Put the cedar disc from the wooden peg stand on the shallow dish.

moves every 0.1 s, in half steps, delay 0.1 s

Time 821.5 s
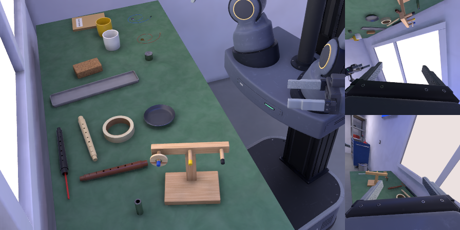C543 R494641528459507409415460535110e578591564 L557655423403507521477468408110e625589457

hold
L489496498497502498500
L474490495492504495495
L451488487484510492500
L426488478476514489486
L410498470473518487500
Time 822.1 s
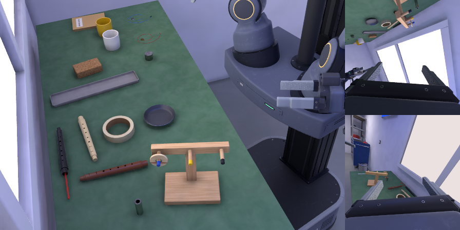C543 R494641528459507409415460535110e578591564 L548653420405515527469460414096e626590455

L405510470471520486490
L409522468471520486500
L412530470470520488490
L415538469470522488500
L417544470469522489492
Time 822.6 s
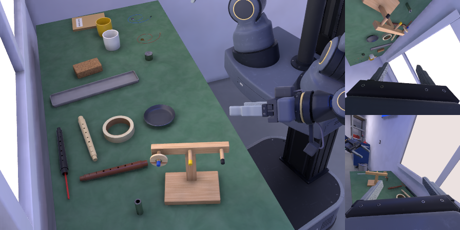C543 R494641528459507409415460535110e578591564 L526658413413533537451445432076e621593440

L420548472469524489500
L424550477470524490495
L426554481470524490500
L430556483472524492500
L432558487471524493500
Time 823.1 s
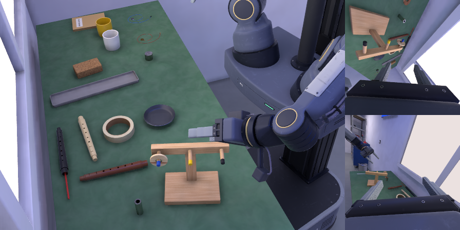C543 R494641528459507409415460535110e578591564 L505671406426551544433436462063e605602422

L431562493471526493500
L435562501473526494500
L444558509475524494500
L459544512482520495500
R502498504 L475528513488514497500
